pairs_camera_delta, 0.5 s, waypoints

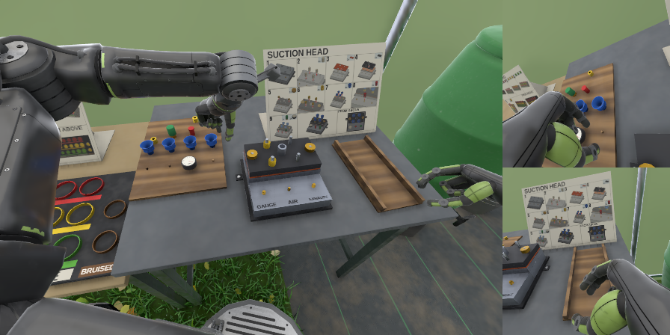R 420 58 486, -71 39 58, 10 -76 64, 37, tips 15 21 124, 23 73 125, 7 73 125, -10 40 66, -21 39 59. L -76 -95 559, 0 66 75, 62 59 -52, 16, tips 15 -25 124, 15 -68 125, 7 -43 74, -10 -40 66, -21 -39 59. Base. Head 10 49. Camera 510, 0 -66 -75

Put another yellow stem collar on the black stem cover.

R: position x=+0 y=+0 z=+0 grip=+1 thumb thumb_x=+0 thumb_y=+0 thumb_z=+0 middle middle_x=+0 middle_y=+0 middle_z=+0 ring ring_x=+0 ring_y=+0 ring_z=+0 little little_x=-1 little_y=+0 little_z=-1 | L: position x=-168 y=-26 z=+80 rotation rx=-0.2 ry=-15.1 rz=-17.1 grip=+1 thumb thumb_x=+0 thumb_y=+0 thumb_z=+0 index index_x=+0 index_y=+0 index_z=+0 middle middle_x=+0 middle_y=+0 middle_z=+0 ring ring_x=+0 ring_y=+0 ring_z=+0 little little_x=+0 little_y=+0 little_z=+0 | base forward=+0 left=+0 turn_left=+0.0
